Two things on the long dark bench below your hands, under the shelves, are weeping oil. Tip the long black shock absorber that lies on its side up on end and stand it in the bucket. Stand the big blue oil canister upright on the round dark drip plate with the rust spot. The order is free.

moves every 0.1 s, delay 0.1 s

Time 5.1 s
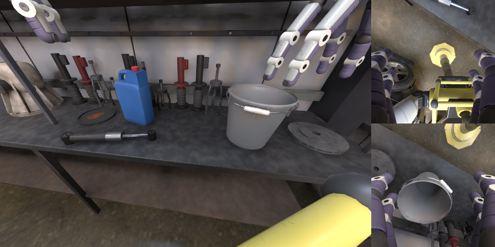C534 R587514346500600500406500466202t529383735i529616735m471616735r471384735e669466270 L407491319500600500594500534202t529617735i529383735m471383735r471617735e364450217

hold
L500505506502502500500e490506503
L500512515506504500500e479513506
L498521524510506499500
L498527531514509499500
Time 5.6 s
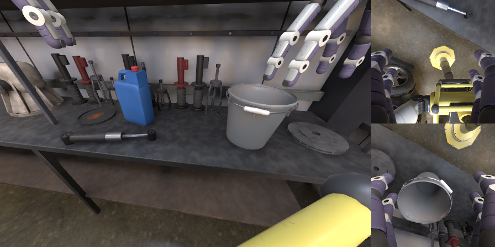C534 R587514346500600500406500466202t529383735i529616735m471616735r471384735e669466269 L407496325500600508596498529202t529617735i529383735m471383735r471617735e358454219

L498530535516510499500e462525502
L498531538517511499500
L497533540518511498500
L498532538518511497500
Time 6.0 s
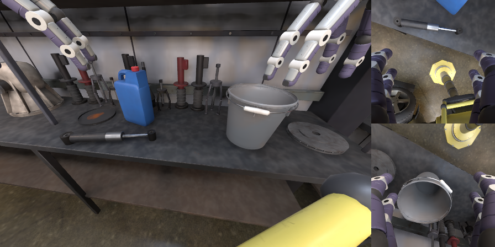C534 R587514346500600500406500466202t529383735i529616735m471616735r471384735e670466269 L406509342503595530599493512202t529617735i529383735m471383735r471617735e344463221

L499532537519511498500
L498533539519511498500e468527494
L498533539518511498500e469528495
L498533539518511498500e469531498
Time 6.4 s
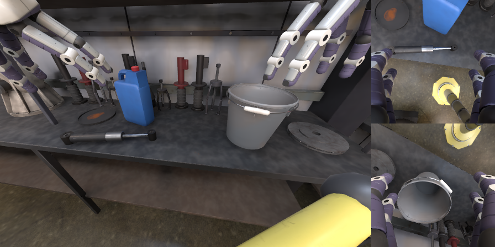C534 R587514346500600500406500466202t529383735i529616735m471616735r471384735e669466269 L406523359511585551599491494202t529617735i529383735m471383735r471617735e332474221

L497533540519511497500e469533500
L497535541519511497500e470535502
L498536541518511498500e473536506
L499536542518511498500e476537510
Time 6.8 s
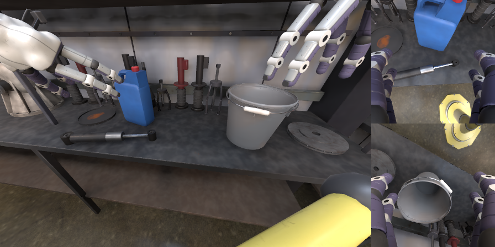C534 R587514346500600500406500466202t529383735i529616735m471616735r471384735e669466270 L406539380523569569596494474202t529617735i529383735m471383735r471617735e322487224

L500534543518510498500e480536513
L501533543517510498500e484534517
L503531540514508498500e491528520
L504523534510505498500
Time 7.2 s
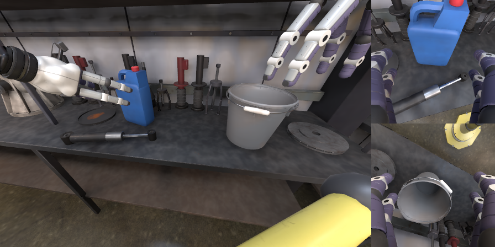C534 R587514346500600500406500466202t529383735i529616735m471616735r471384735e669466269 L408551398534554577592499460202t529617735i529383735m471383735r471617735e317500232

L506516527507502499500
L506510522504501500500
L505507515
hold
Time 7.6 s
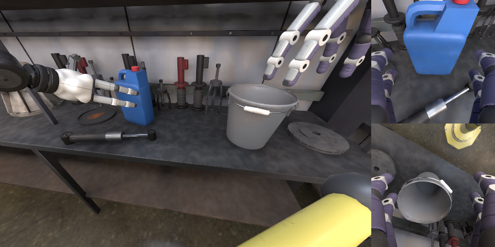C534 R587514346500600500406500466202t529383735i529616735m471616735r471384735e669466269 L410555406536551579591500459202t529617735i529383735m471383735r471617735e318503240

L500500501
hold
hold
L504503508
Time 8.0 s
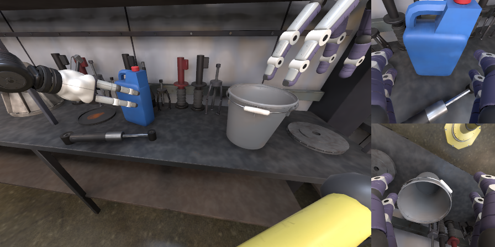C534 R587514346500600500406500466202t529383735i529616735m471616735r471384735e669466269 L410555406535550579591500459202t529617735i529383735m471383735r471617735e318503240

L510506518500501500500
L515509526e514500526
L516511530e517499528
L514510527e516500525
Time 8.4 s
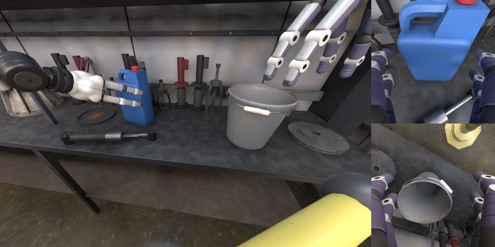C534 R587514346500600500406500466202t529383735i529616735m471616735r471384735e669466269 L416558416537551578591500458202t529617735i529383735m471383735r471617735e323504250

L511509523e513502521
L508507519e511501517
L506505516e509501513
L504503510e506500508
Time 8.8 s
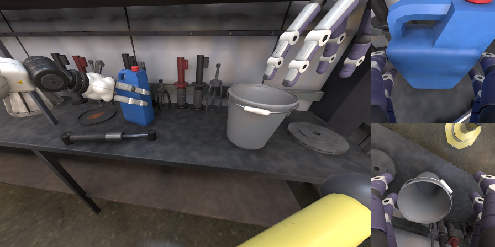C534 R587514346500600500406500466202t529383735i529616735m471616735r471384735e669466269 L420562425536551578591500458202t529617735i529383735m471383735r471617735e328505259

Le502500502
hold
hold
L500500501500500500500m500501500r500499500
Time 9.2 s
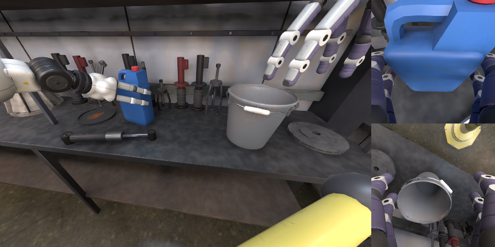C534 R587514346500600500406500466202t529383735i529616735m471616735r471384735e669466269 L420562425536550579591500458202t529618734i529383734m471383735r471617735e329505259

Lm500505500r500495500
hold
Lm500504500r500495500
Lm500504500r500496500
Lm500504500r500495500
Lm500504500r500496500
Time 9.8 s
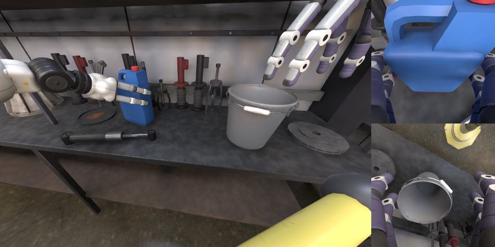C534 R587514346500600500406500466202t529383735i529616735m471616735r471384735e669466270 L420562426537549579591500458202t529618734i529383734m471392735r471607735e329505259

Lm500504500r500496500
Lm500504500r500496500
Lm500504500r500496500
Lm500504500r500501500
Lm500504500
Lt500491503i500510504m500508502r500490502
Lt500479506i500527508m500523504r500473504
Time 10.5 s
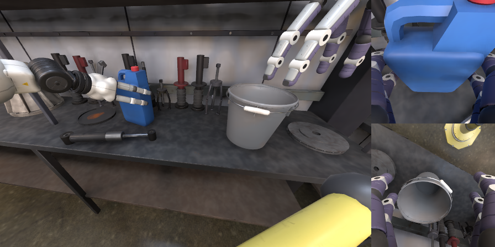C534 R587514346500600500406500466202t529383735i529616735m471616735r471384735e669466270 L420562425537549579591500458202t529616735i529384735m471399735r471603735e329505259

Lt500469507i500542509m500539504r500459504
Lt500471506i500543508m500543503r500456503
Li500539508m500544503r500455503
Li500536508m500544503
Lr500454503
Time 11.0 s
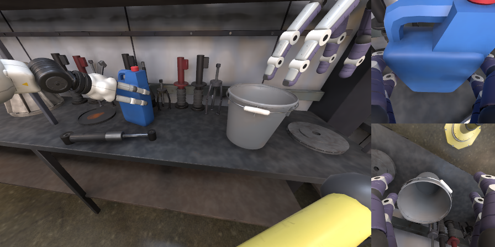C534 R587514346500600500406500466202t529383735i529616735m471616735r471384735e669466270 L420562425536550579591501458190t529608735i529392736m471400735r471601735e329505259

hold
L500497502i500535508r500455503
L500492502
L498483502
L495474502
L491466502501499499500t500476506i500537508m500541503r500457503e500492494
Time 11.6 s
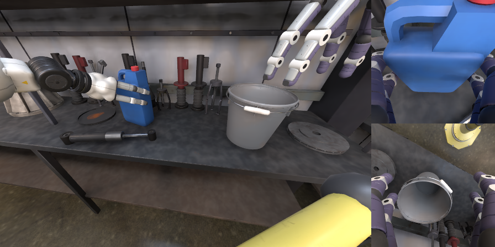C535 R587514346500600500406500466202t529383735i529616735m471616735r471384735e669466269 L420561425536551578591501458190t529608735i529392736m471400735r471601735e329506259

L488460501502498499500e499490491
L490453497
hold
L499479496
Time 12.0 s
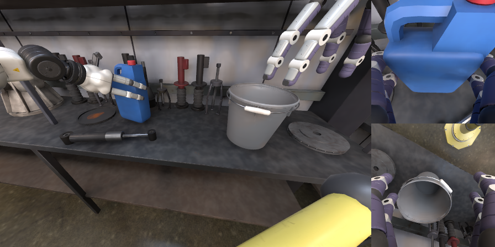C535 R587514346500600500406500466202t529383735i529616735m471616735r471384735e669466269 L415552426535552578591501459190t529608736i529392736m471400735r471601735e329504257

hold
L500486499
L493483498503499498500
L481482499502497498500
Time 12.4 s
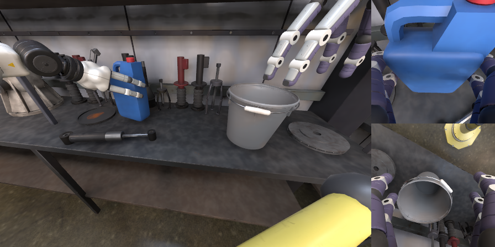C535 R587514346500600500406500466202t529383735i529616735m471616735r471384735e669466269 L415551426535552578591501459190t529608736i529392736m471400735r471601735e329504257

L466480503502496499500
L455479505503495499500e489504489
L450477506503495499500e488506489
L449478505502495499500e489507490
